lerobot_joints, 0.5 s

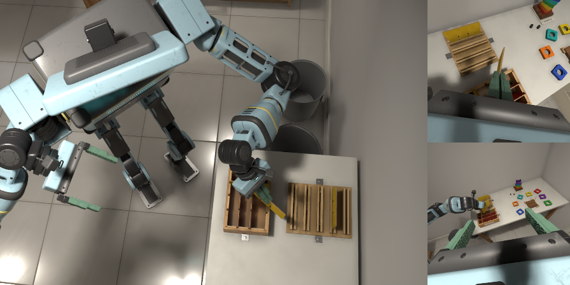R joints 111 57 -24 138 -85 90 42, 374 -190 505, 67 53 -53, 63 -78 2, 110. L joints 84 32 -63 112 -150 98 72, 569 157 162, 60 11 -79, 18 -98 0, 2. Torso joints 419. Base. Camera 812 -127 1533, -33 18 -93, 59 80 -5
{"right_j1.pos": 110.5, "right_j2.pos": 57.0, "right_j3.pos": -23.8, "right_j4.pos": 137.8, "right_j5.pos": -84.9, "right_j6.pos": 90.4, "right_j7.pos": 41.6, "right_grip.pos": 100, "left_j1.pos": 83.6, "left_j2.pos": 32.0, "left_j3.pos": -63.3, "left_j4.pos": 112.3, "left_j5.pos": -149.6, "left_j6.pos": 98.0, "left_j7.pos": 72.4, "left_grip.pos": 2, "t1.pos": 419.1, "forward.pos": 0.0, "left.pos": 0.0, "turn_left.pos": 0.0}

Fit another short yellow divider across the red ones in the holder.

{"right_j1.pos": 110.4, "right_j2.pos": 57.0, "right_j3.pos": -23.8, "right_j4.pos": 137.9, "right_j5.pos": -84.9, "right_j6.pos": 90.3, "right_j7.pos": 41.5, "right_grip.pos": 100, "left_j1.pos": 90.9, "left_j2.pos": 21.5, "left_j3.pos": -72.0, "left_j4.pos": 105.0, "left_j5.pos": -147.4, "left_j6.pos": 111.6, "left_j7.pos": 96.7, "left_grip.pos": 0, "t1.pos": 419.0, "forward.pos": 0.0, "left.pos": 0.0, "turn_left.pos": 0.0}
